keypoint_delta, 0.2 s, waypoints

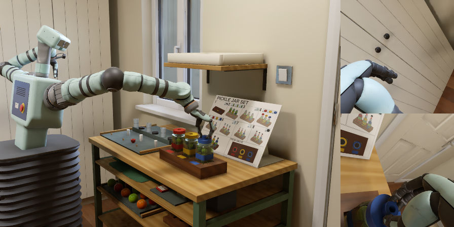R 140 364 1382, 0 100 0, 94 0 -34, 15, tips 12 26 104, 21 55 105, 6 53 105. L -724 178 2165, 0 100 0, 26 -1 -97, 81, tips 13 10 103, 18 -89 104, 3 -90 105. Base. Camera 525, 0 19 98, 100 1 0

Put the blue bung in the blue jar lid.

R499501500515500495487500505t502518493i498489496m500492496 L500500500500501501500501501 B500500500
